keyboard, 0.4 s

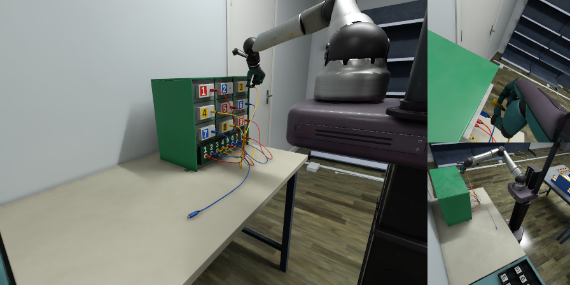R 201 66 1153, -17 97 18, 63 -3 78, 1, tips 19 34 106, 19 56 108, 7 45 63, -10 43 56, -22 42 51. Base. Camera 418, -1 31 95, 100 3 0

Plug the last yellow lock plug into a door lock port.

> a6 w4 x1
